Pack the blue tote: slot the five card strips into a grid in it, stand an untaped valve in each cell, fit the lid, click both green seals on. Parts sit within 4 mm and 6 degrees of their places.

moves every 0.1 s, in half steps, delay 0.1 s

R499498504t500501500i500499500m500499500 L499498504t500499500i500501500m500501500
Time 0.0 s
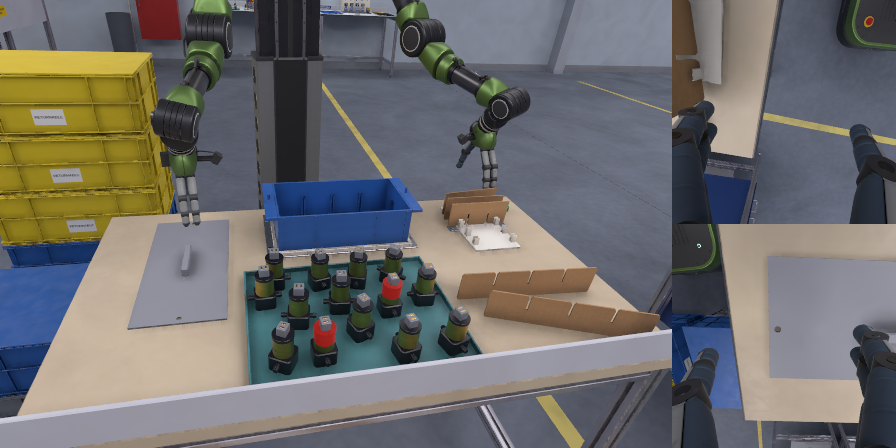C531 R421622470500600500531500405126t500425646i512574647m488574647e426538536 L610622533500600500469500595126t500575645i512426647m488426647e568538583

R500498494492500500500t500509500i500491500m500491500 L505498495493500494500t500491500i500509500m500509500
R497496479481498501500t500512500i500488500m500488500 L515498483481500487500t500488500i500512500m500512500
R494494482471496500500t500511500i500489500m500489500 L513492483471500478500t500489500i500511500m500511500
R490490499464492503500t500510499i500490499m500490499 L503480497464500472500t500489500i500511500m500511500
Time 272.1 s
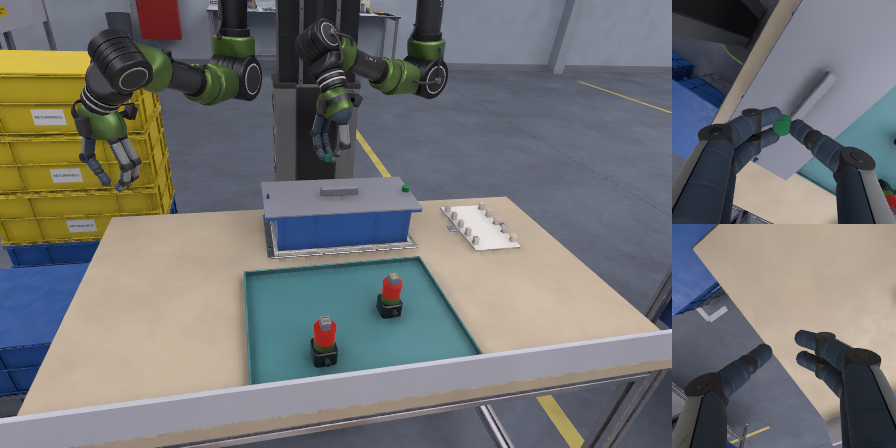C531 R399590435500600500596500473022t500480645i512519647m488519647e446556509 L497587474495600506561508421007t500513645i512489646m488489646e554556530

L352470442502542501500
L371514449501536502500
L397560460499528502500
L436588477499518502500
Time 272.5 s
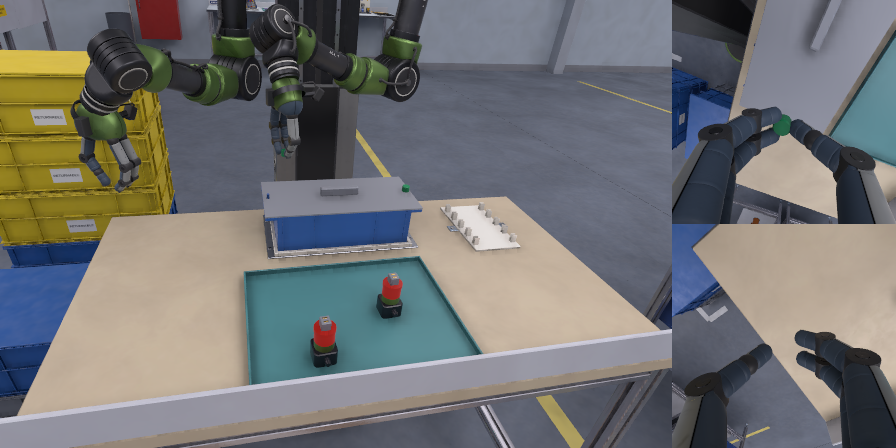C531 R399590435500600500596500473022t500480645i512519647m488519647e446556509 L476583465497600508544509410007t500513645i512489646m488489646e539554521

L470588490
L492564500
hold
L503514503
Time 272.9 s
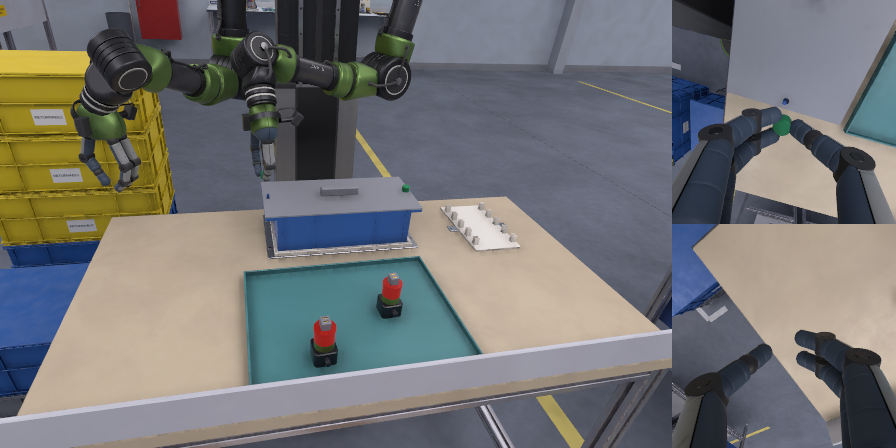C531 R399590435500600500596500473022t500480645i512519647m488519647e446556509 L468597462498600509536509407007t500513645i512489646m488489646e536553519

hold
hold
hold
L503512505501500498500
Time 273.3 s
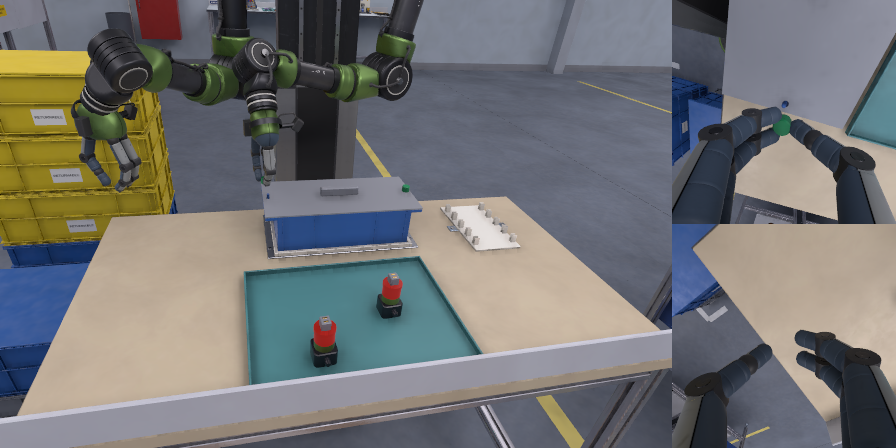C531 R399590435500600500596500473022t500480645i512519647m488519647e446556509 L468598462497600508536509407007t500513645i512489646m488489646e536553519

L504524507499500496500
L506534510500500494500
L506536510500500494500
L504532507
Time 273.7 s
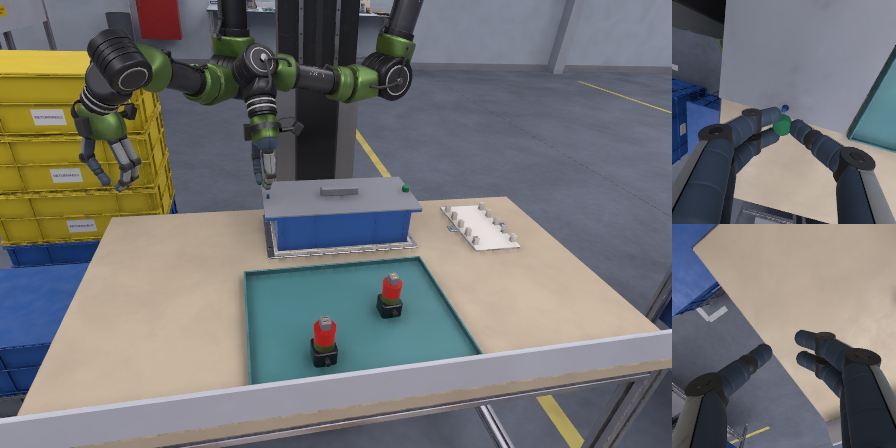C531 R399590435500600500596500473022t500480645i512519647m488519647e446556509 L468602463499600508537508407007t500513645i512489646m488489646e536553519

L503526505
L503522503
L501518502
L501512502
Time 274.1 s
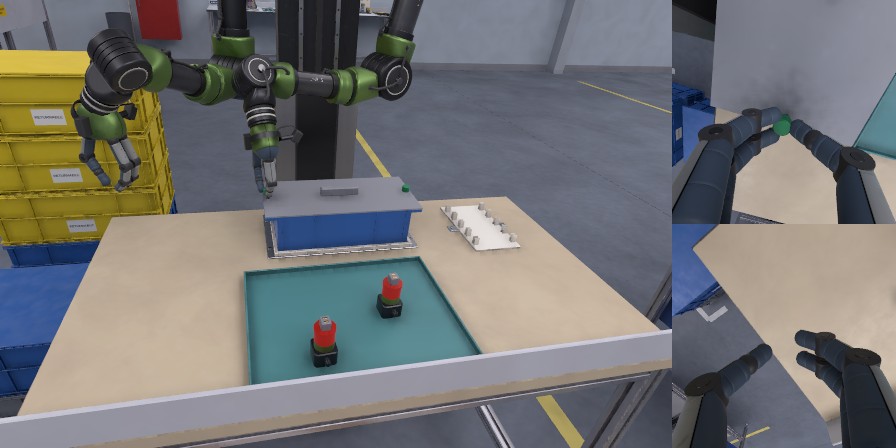C531 R399590435500600500596500473022t500480645i512519647m488519647e446556509 L468606463501600509537508407007t500513645i512489646m488489646e536553519

hold
hold
hold
Lt500496498i500505498m500504498
L501500502t500499500i500501500m500500501
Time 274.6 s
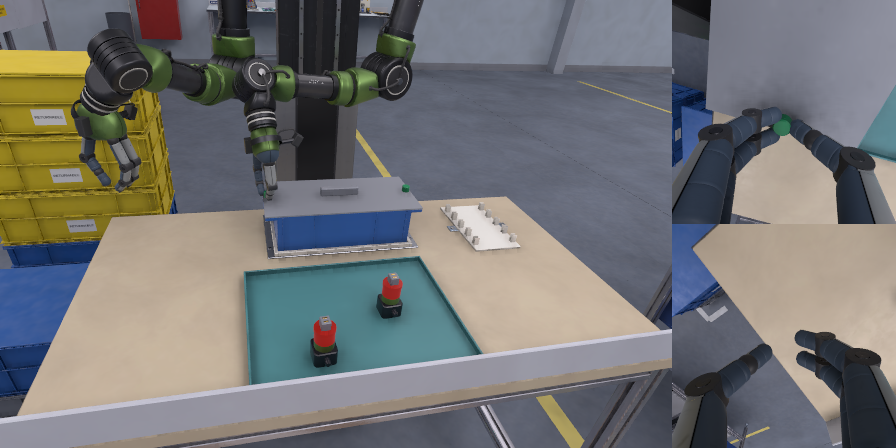C531 R399590435500600500596500473022t500480645i512519647m488519647e446556509 L469607463501600509537508407007t500513645i512489646m488489646e536553519

Lt500501500i500498500m500498500
Lt500502500i500497500m500497500
Lt500504500i500496500m500496500
Lt500505500i500494500m500493500
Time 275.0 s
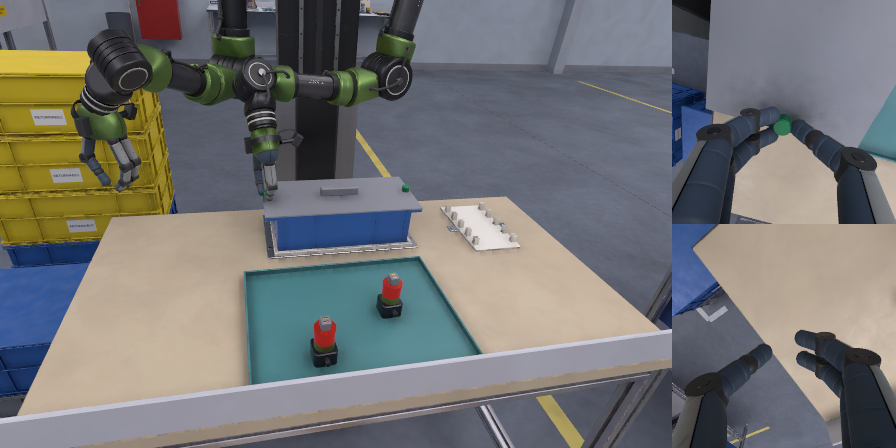C531 R399590435500600500596500473022t500480645i512519647m488519647e446556509 L469607463501600509537508407011t500515645i512487647m488487647e536553519

Lt500506500i500494500
Lt500506501i500496500
Lm500499500
Lt500504501
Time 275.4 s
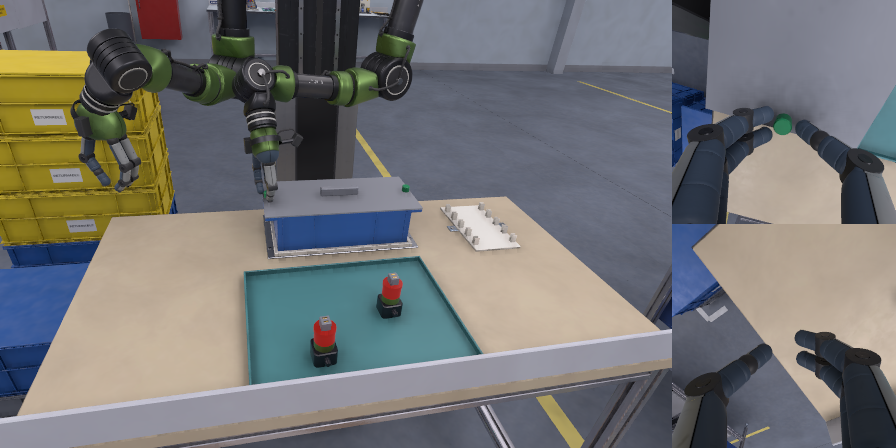C531 R399590435500600500596500473022t500480645i512519647m488519647e446556509 L468607463501600508537508407024t500521645i512481647m488481647e536553519

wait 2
L500484506498500499500
L498472514494500500500t500502500
L492470529487500501500t500499500
L487480540483500502500t500496500
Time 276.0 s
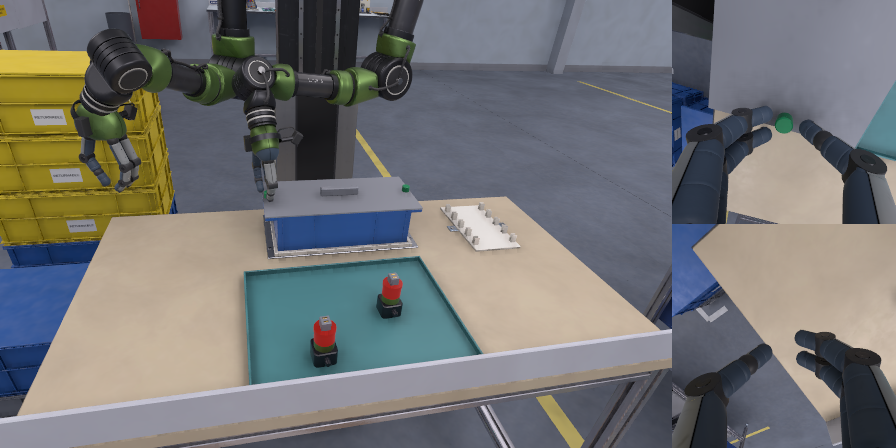C531 R399590435500600500596500473022t500480645i512519647m488519647e446556509 L468605464501600507536506407026t500524646i512481647m488481647e536553520

L490490537
L494498523
L499508512
L501518504
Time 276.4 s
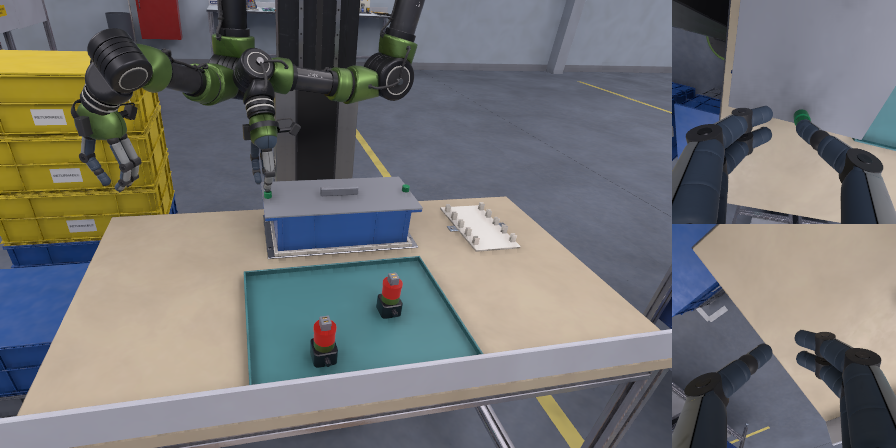C531 R399590435500600500596500473022t500480645i512519647m488519647e446556509 L467603469500600500537500407022t500520646i512481647m488481647e538554522

L501518502
hold
hold
Lt500502501
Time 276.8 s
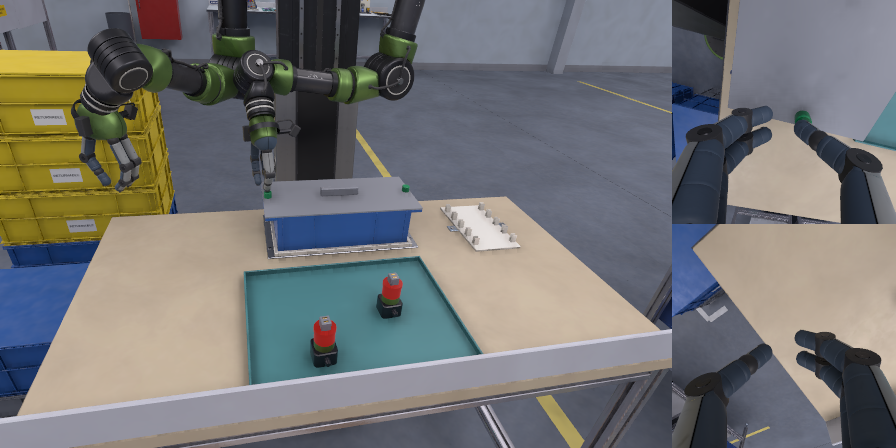C531 R399590435500600500596500473022t500480645i512519647m488519647e446555509 L466604469500600499537499407020t500518645i512481647m488481647e538554522

Lt500503501
hold
Lt500504502
hold
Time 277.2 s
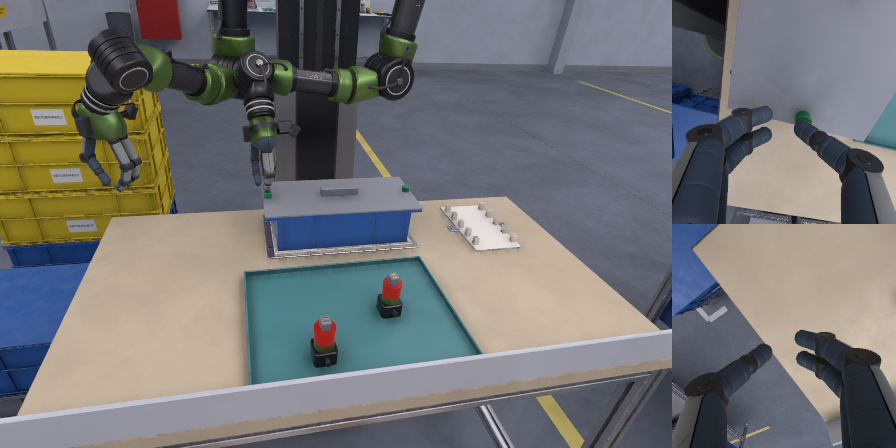C531 R399590435500600500596500473022t500480645i512519647m488519647e446556509 L466604469500600499537499407021t500519644i512481647m488481647e538554522

hold
Lt500504503
L501518502
L501528502t500504503
L501542504504502501500t500505503
L500552506
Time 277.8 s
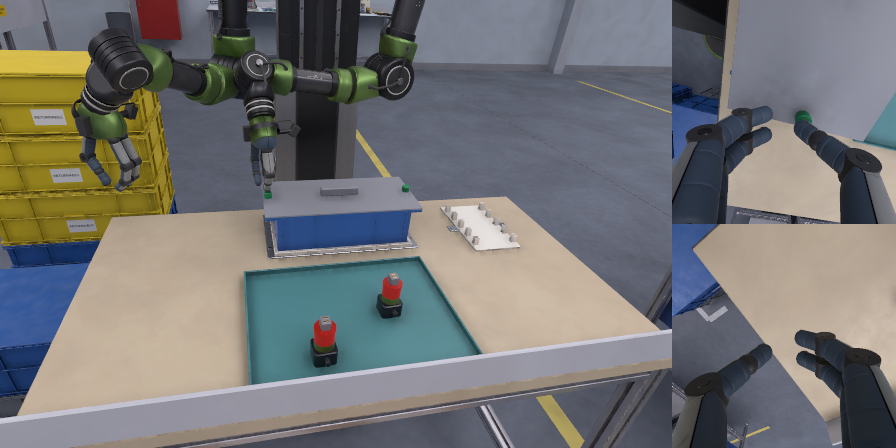C531 R399590435500600500596500473022t500480645i512519647m488519647e446555509 L467604469501600499537498407020t500518645i512481647m488481647e538554522

L500558506t500507503
L500558506508502502500t500508504
L500546506t500509505
L495502497500500500500t500511506m500499500
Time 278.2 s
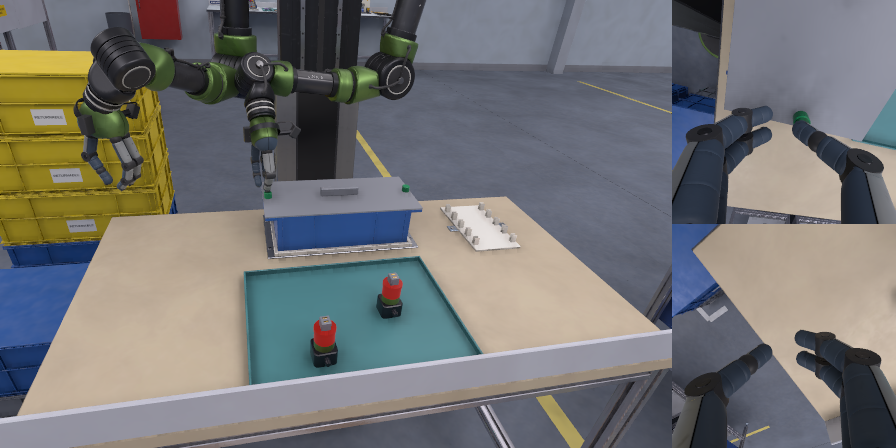C531 R400590436500600500596500473022t500480645i512519647m488519647e446555509 L467605468500600496537496407019t500517643i512481647m488481647e537553522

Lt500512506
L495502497t500513506
Lt500516506
Lt500517505
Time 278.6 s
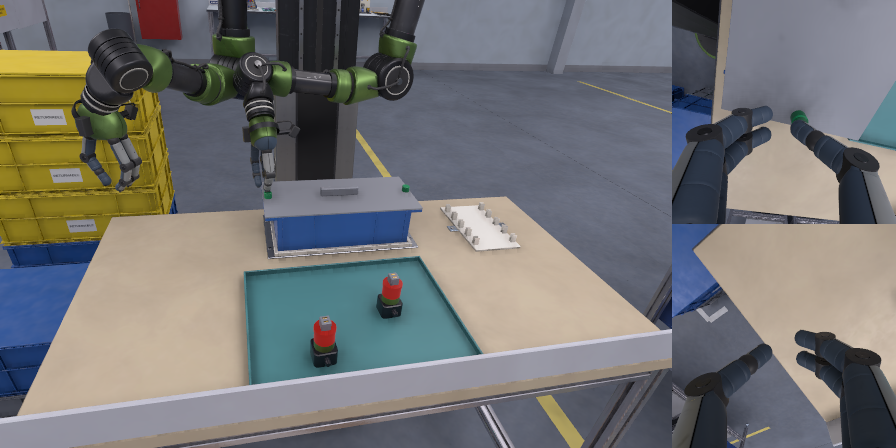C531 R399591436500600500596500473022t500480645i512519647m488519647e445556509 L467605468502600495537495407019t500516645i512481647m488480647e537554522

R503498497 Lt500516504
L496506499t500516503
L498504499t500518503i500498500m500498500
L498490499t500525502i500491500m500492500
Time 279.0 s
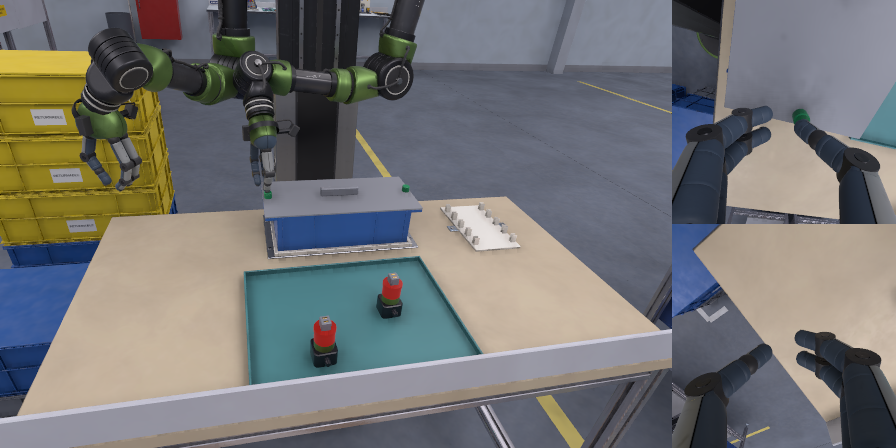C531 R399590436500600500596500473022t500480645i512519647m488519647e445556509 L466604468501600496537496407022t500519646i512481647m488480647e537554522

L498474501t500523501
L499446502t500503498
L503426503t500490498
L503414503t500488498
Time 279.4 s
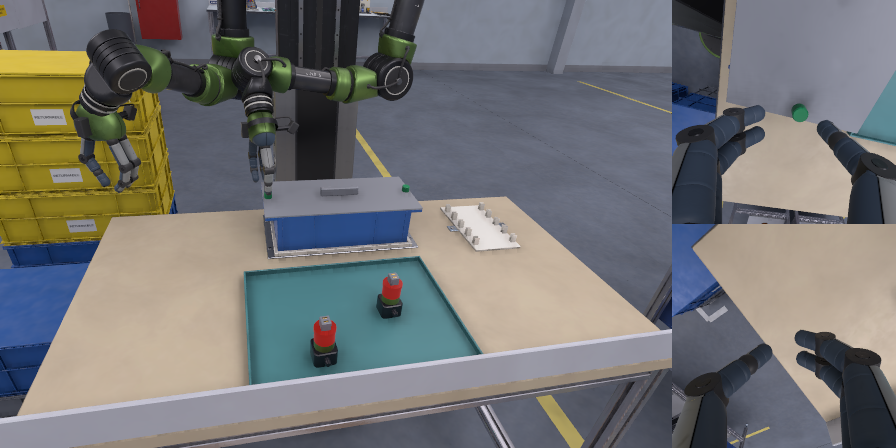C531 R399591435500600500596500473022t500480645i512519647m488519647e446556509 L466600468501600496537497407050t500540647i512472647m488473647e537554522

L503412503
L501420502t500496499
L501436502
L501460502
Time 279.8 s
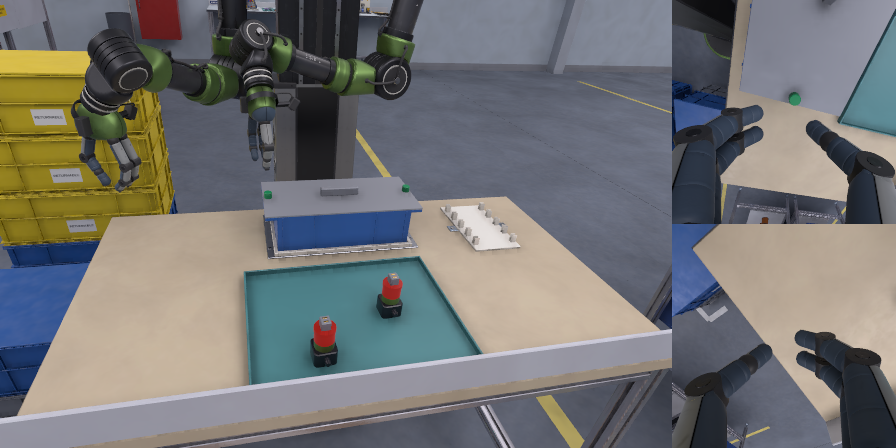C531 R399590435500600500596500473022t500480645i512519647m488519647e446556509 L466588468500600496537496407041t500530646i512472647m488472647e535553521

hold
L501492502
hold
hold
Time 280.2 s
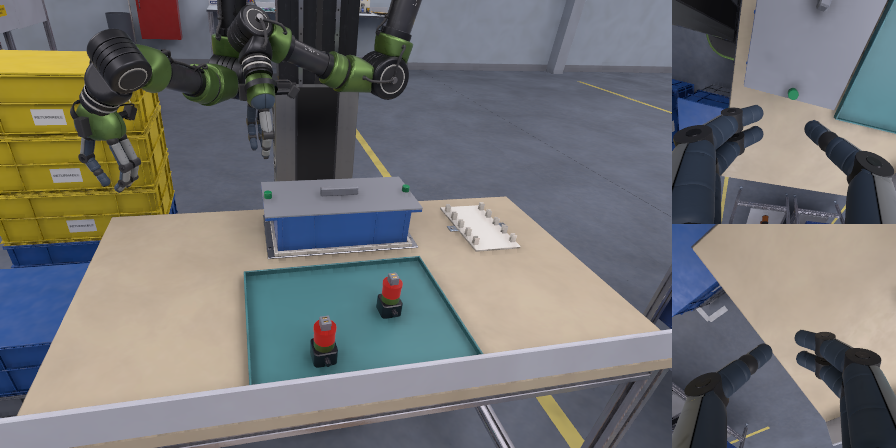C531 R399590435500600500596500473022t500480645i512519647m488519647e446556509 L466583468501600497537497407040t500529646i512472647m488472647e534553521

hold
L526496505
L549494509
L581490514
